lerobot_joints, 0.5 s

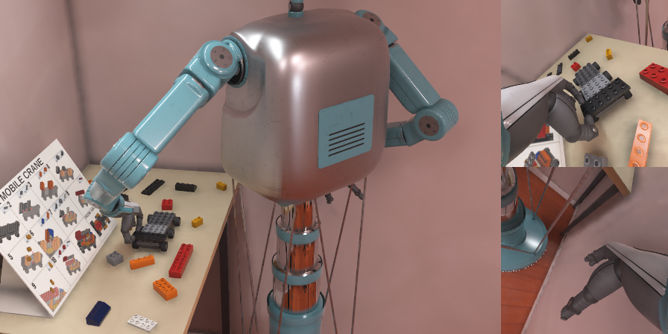R joints -51 14 -4 123 -2 -52 -10, 93 -275 -11, -28 -30 -91, 87 33 -38, 96, tips 15 -12 123, 21 106 124, 4 106 125. L joints -38 60 0 99 -79 35 110, 226 391 33, -7 -6 -100, -69 72 0, 16, tips 18 -25 107, 18 -67 108, 7 -44 63. Torso joints 435. Base. Camera -1142 999 982, 72 -53 -45, -59 -80 -1
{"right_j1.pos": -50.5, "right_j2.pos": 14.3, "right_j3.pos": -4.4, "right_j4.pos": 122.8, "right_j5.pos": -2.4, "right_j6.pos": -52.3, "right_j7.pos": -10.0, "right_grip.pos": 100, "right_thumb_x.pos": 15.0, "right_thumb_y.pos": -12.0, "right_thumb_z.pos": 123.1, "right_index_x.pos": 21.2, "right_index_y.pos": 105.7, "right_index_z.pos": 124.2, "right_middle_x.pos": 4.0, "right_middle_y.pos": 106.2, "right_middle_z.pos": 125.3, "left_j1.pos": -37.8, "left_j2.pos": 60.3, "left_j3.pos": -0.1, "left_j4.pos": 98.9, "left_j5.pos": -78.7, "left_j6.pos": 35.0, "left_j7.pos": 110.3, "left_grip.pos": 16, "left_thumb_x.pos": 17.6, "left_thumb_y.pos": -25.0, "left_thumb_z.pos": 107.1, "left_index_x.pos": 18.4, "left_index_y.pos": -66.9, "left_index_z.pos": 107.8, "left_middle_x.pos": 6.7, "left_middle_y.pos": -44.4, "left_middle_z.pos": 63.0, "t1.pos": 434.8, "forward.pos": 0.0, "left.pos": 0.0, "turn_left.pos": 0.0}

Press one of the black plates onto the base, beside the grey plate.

{"right_j1.pos": -50.5, "right_j2.pos": 14.3, "right_j3.pos": -4.4, "right_j4.pos": 122.8, "right_j5.pos": -2.4, "right_j6.pos": -52.3, "right_j7.pos": -10.0, "right_grip.pos": 100, "right_thumb_x.pos": 15.0, "right_thumb_y.pos": -11.9, "right_thumb_z.pos": 123.1, "right_index_x.pos": 21.2, "right_index_y.pos": 105.6, "right_index_z.pos": 124.3, "right_middle_x.pos": 4.0, "right_middle_y.pos": 106.1, "right_middle_z.pos": 125.3, "left_j1.pos": -37.8, "left_j2.pos": 60.3, "left_j3.pos": -0.1, "left_j4.pos": 98.9, "left_j5.pos": -78.7, "left_j6.pos": 35.0, "left_j7.pos": 110.3, "left_grip.pos": 24, "left_thumb_x.pos": 16.8, "left_thumb_y.pos": -19.2, "left_thumb_z.pos": 107.1, "left_index_x.pos": 17.8, "left_index_y.pos": -72.8, "left_index_z.pos": 107.9, "left_middle_x.pos": 6.7, "left_middle_y.pos": -43.9, "left_middle_z.pos": 65.5, "t1.pos": 434.8, "forward.pos": 0.0, "left.pos": 0.0, "turn_left.pos": 0.0}
